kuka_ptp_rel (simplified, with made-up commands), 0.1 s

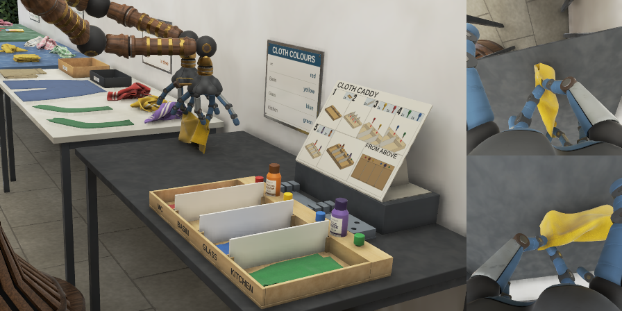R joints -49 59 78 74 -57 -91 -55, 769 -91 951, 0 0 -100, 83 55 0, 1, tips 0 -4 176, 141 0 160, -1 16 178, -139 0 161. L joints 23 76 -102 70 80 -74 -97, 785 100 951, 0 0 -100, 84 55 0, 0, tips 0 8 177, 140 0 161, 1 -11 177, -139 0 161. Torso joints 501. Base. Camera -271 -2202 1521, 46 84 -29, 88 -48 3

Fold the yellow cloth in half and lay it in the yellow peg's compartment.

R: GRIP(0.0)
